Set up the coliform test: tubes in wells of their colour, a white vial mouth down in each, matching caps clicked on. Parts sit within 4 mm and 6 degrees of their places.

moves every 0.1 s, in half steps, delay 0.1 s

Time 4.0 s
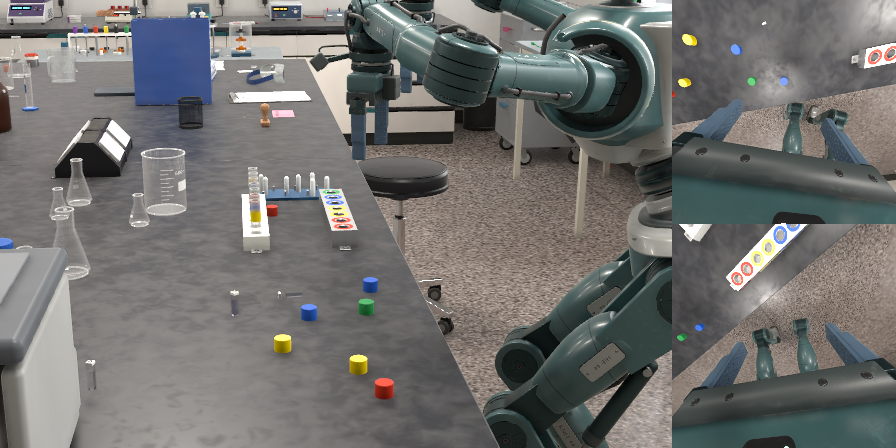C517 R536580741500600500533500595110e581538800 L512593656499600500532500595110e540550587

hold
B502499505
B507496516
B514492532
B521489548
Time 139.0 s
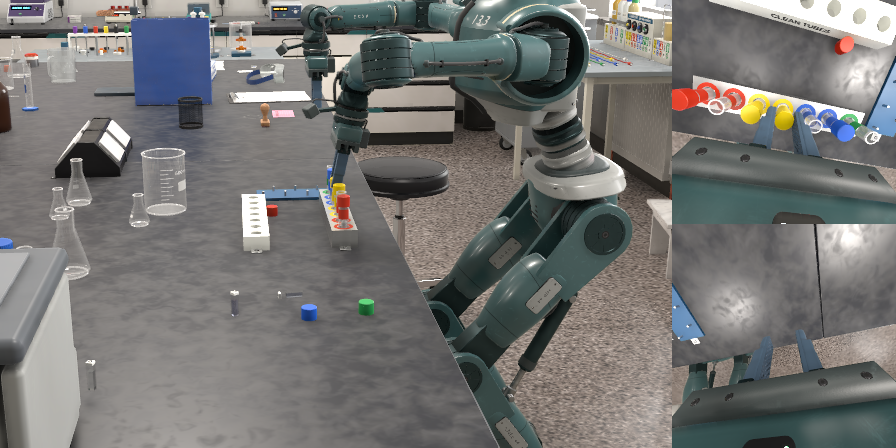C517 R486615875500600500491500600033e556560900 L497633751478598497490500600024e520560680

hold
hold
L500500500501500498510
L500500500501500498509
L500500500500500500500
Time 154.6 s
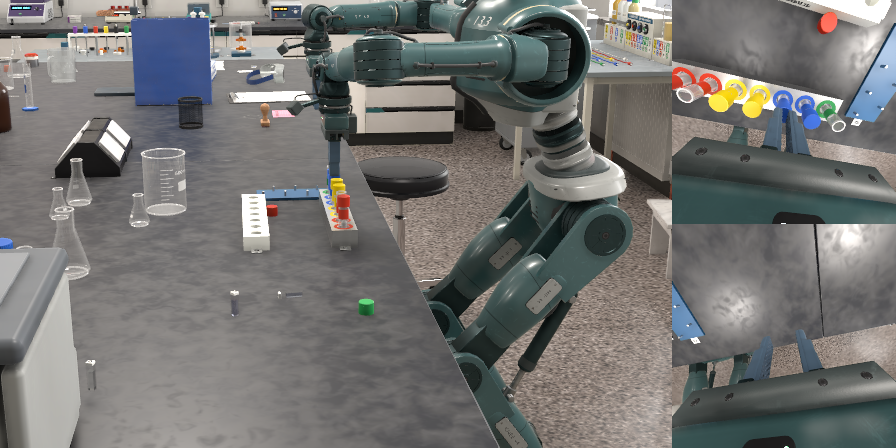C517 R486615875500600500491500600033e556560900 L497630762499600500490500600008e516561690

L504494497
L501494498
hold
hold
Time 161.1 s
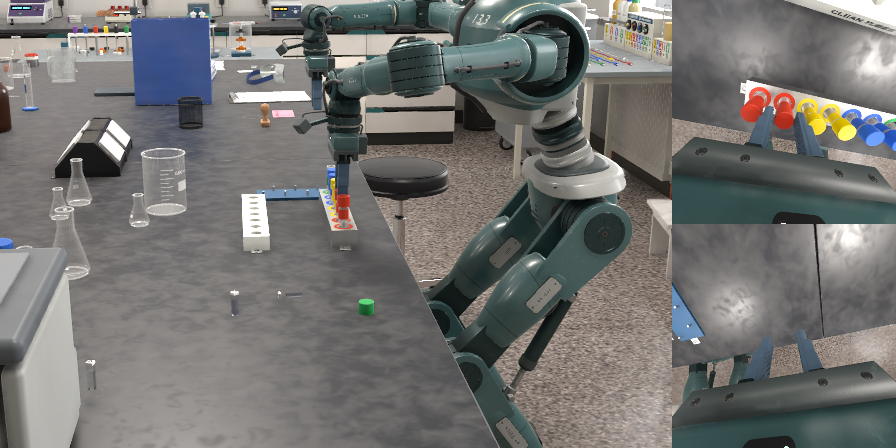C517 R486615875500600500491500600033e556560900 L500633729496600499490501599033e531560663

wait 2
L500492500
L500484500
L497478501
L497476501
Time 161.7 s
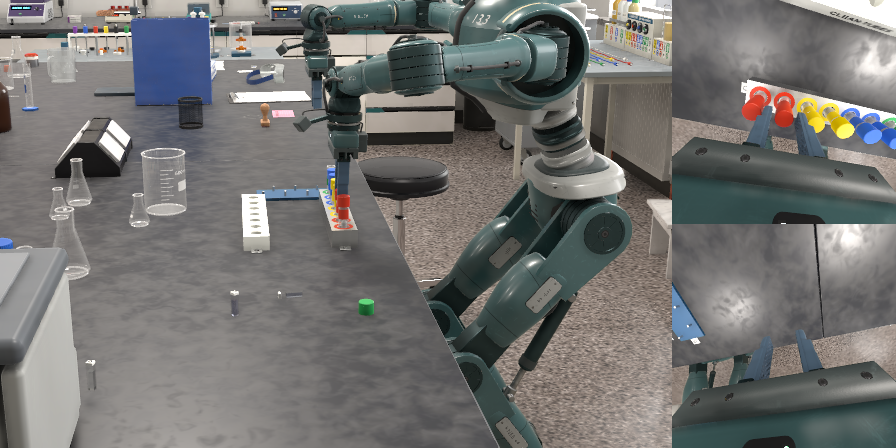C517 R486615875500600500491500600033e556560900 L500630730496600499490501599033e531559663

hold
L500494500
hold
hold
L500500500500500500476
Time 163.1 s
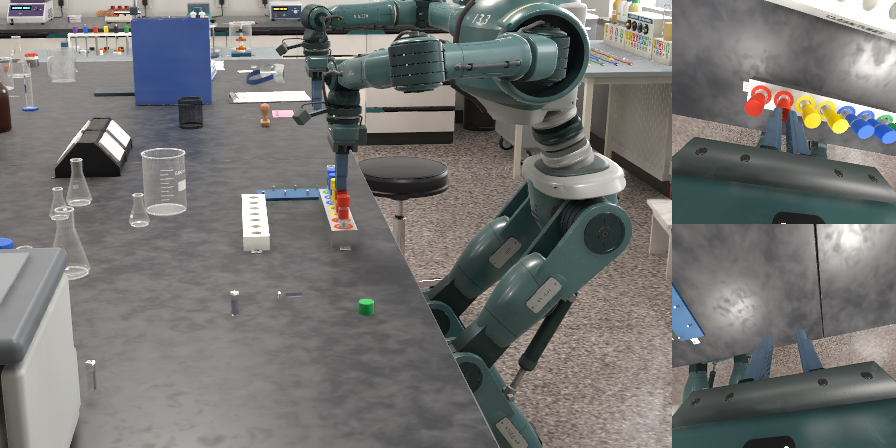C517 R486615875500600500491500600033e556560900 L500629730496600499490501599008e531559663

L500532500
L501540498
L502542496
hold
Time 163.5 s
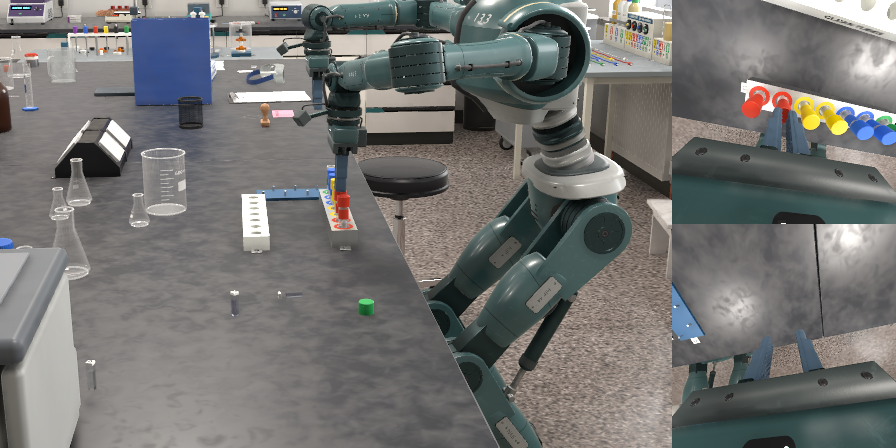C517 R486615875500600500491500600033e556559900 L500630730495600499490500599008e531559663

L503530495
L503506495
L502494496
L499494497
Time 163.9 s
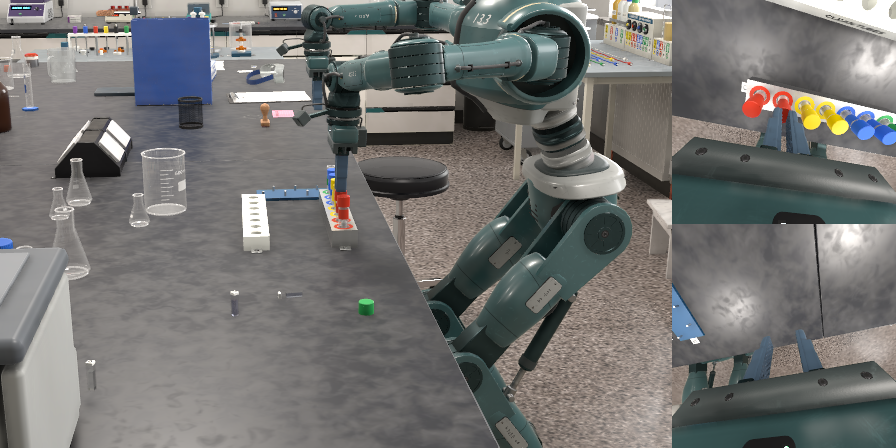C517 R486615875500600500491500600033e556560900 L500629730496600499490501599008e531559663

L500494500
hold
hold
hold
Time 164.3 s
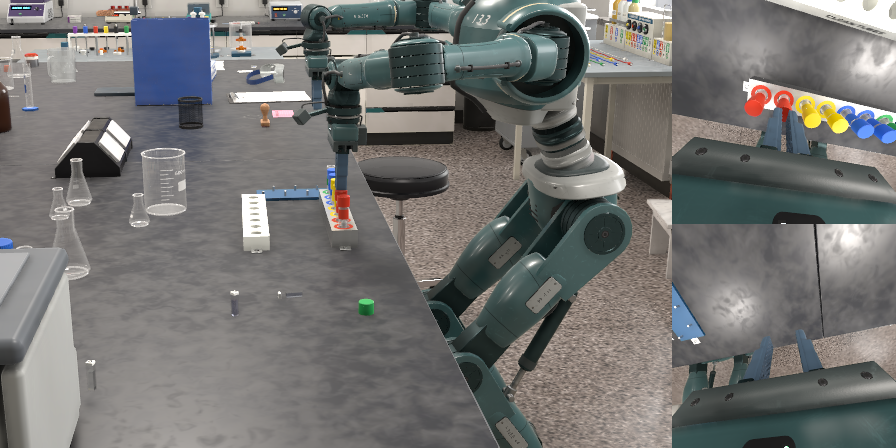C517 R486615875500600500491500600033e556560900 L500628730496600499490501599008e531559662

L503492470500500500525e521486477
Re500504500 L506486438
L510490410
L511502395501500498500
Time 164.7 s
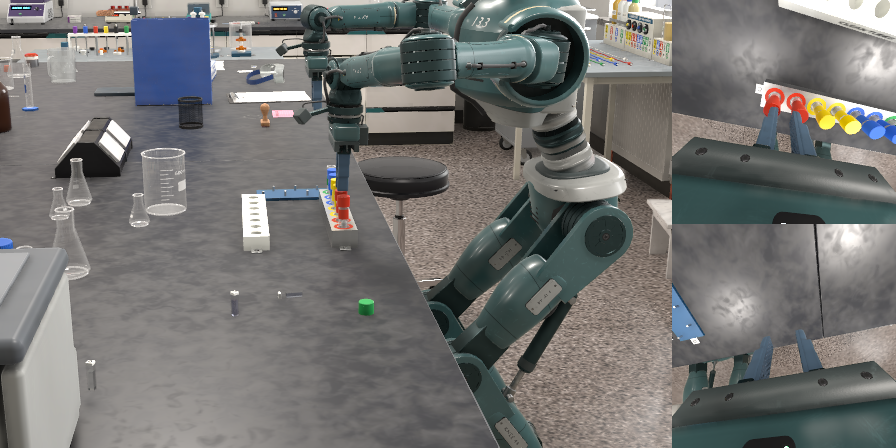C517 R486615875500600500491500600033e556560900 L501626718496600499490501599027e539556654

L511514386
L511514386
L512516388501500498500
L511520386
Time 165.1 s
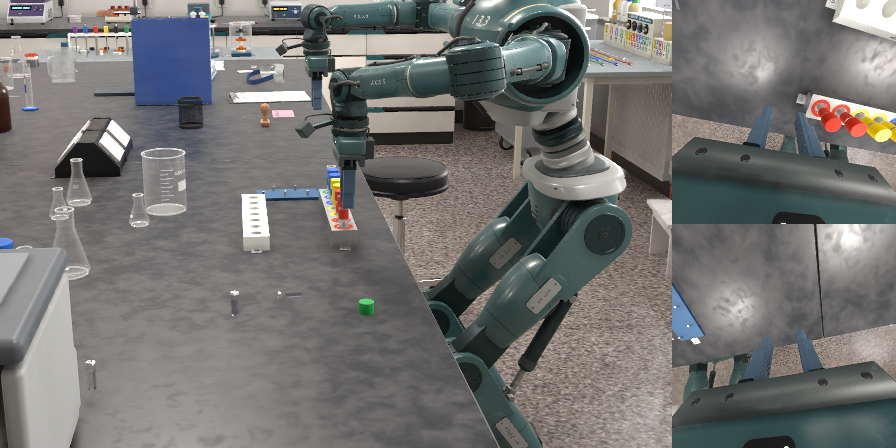C517 R486615875500600500491500600033e556560900 L504629694497600500490500599033e557559642

L511522386
L510522388
L509522389
L510524388499500497500
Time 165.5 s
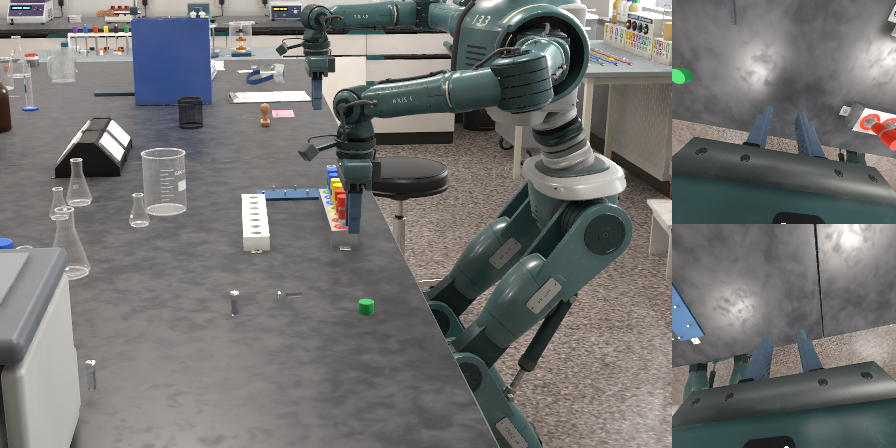C517 R486615875500600500491500600033e556560900 L507635667498600500490500599033e573562637

L510526388
L509526389
L509528389500500500500
L510530392e515500497
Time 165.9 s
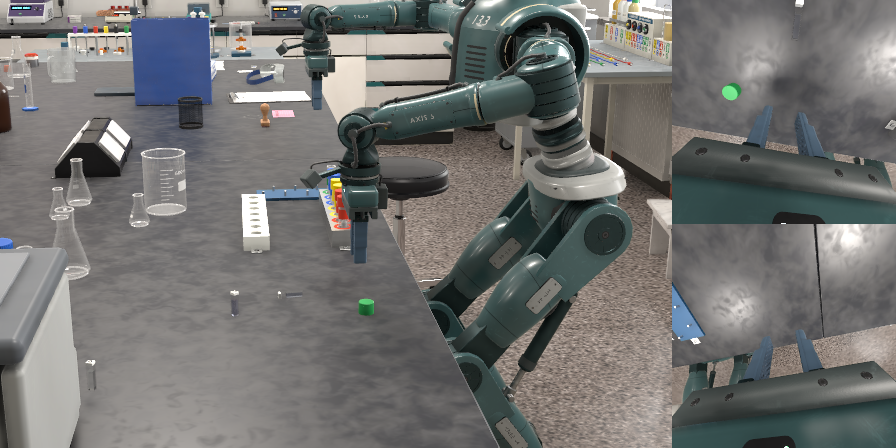C517 R486615875500600500491500600033e556560900 L509640643499600500490500599033e580564635

L509532407e505500498
L507532424498500499500e500502500
L505520457e496504500
L501506485
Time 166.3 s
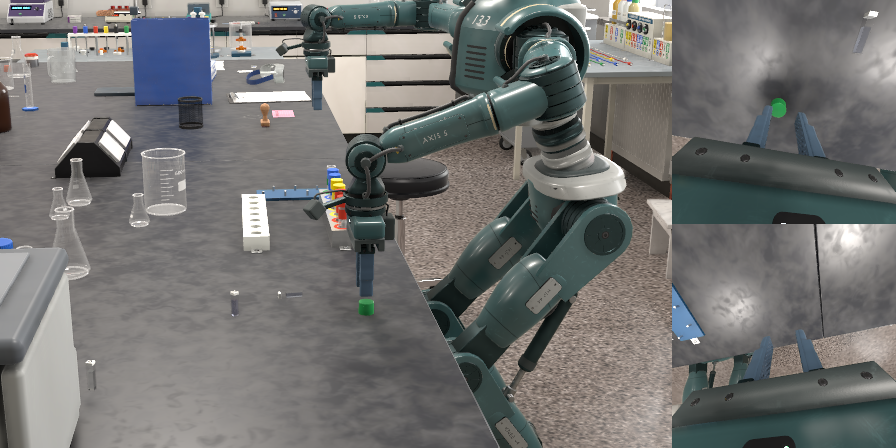C517 R486615875500600500491500600033e556560900 L511646630500600500490500599033e581564635

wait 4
L499500502
hold
L499500502
hold
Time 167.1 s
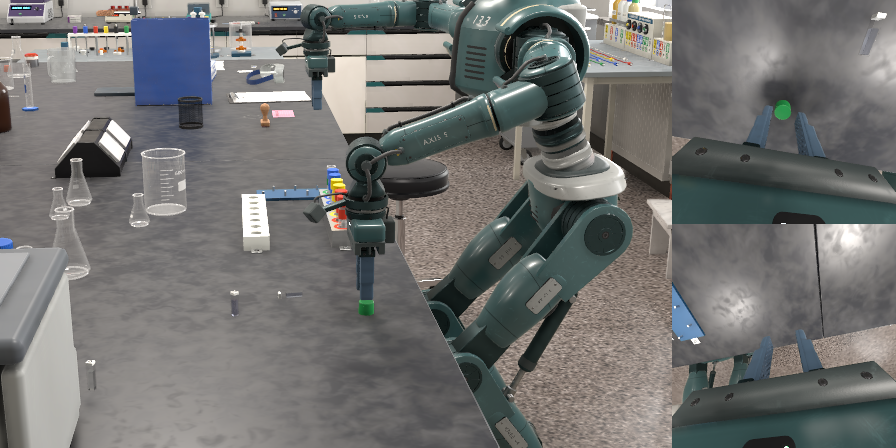C517 R486615875500600500491500600033e556560900 L511646631500600500490500599033e581564635

hold
L504510500500500500507
L507520499
L505532498
L500536500
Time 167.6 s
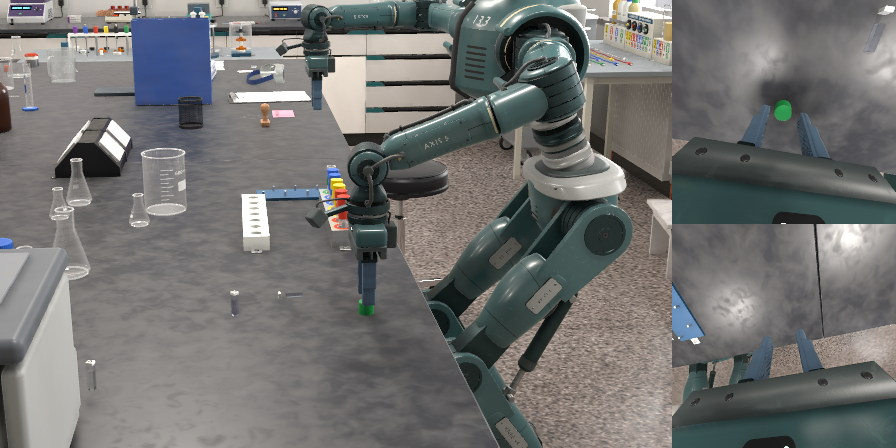C517 R486615875500600500491500600033e556560900 L512650631500600500490500599040e580565635

L500526500
L500508500
hold
hold
hold
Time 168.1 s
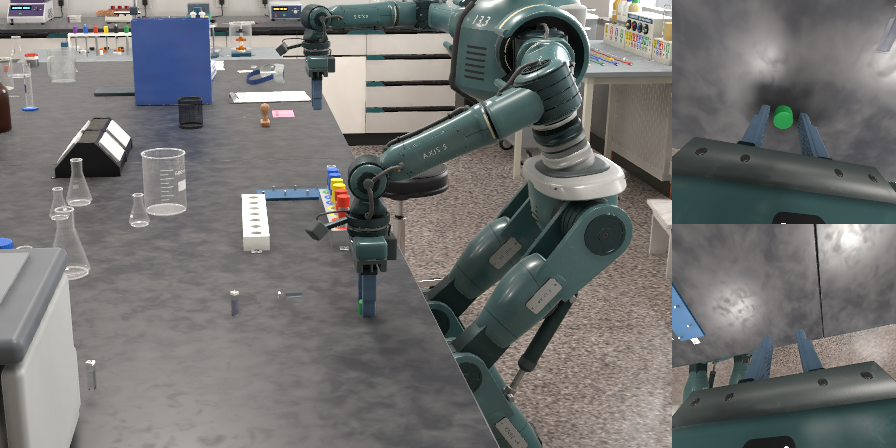C517 R486615875500600500491500600033e556560900 L511653631500600500490500599040e579565635

L500500500500500500475
hold
hold
hold
hold
